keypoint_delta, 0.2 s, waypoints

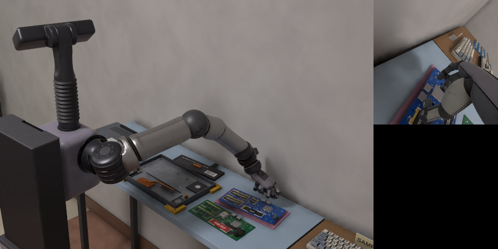R 319 948 1415, 9 99 11, 78 0 -62, 28, tips 13 11 91, 13 68 92, 5 36 62, -8 34 56. Base. Camera 991, 1 43 90, 100 -3 0

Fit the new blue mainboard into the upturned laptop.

R501522500497501503504501497t499500500i500500500m500500500r500500500
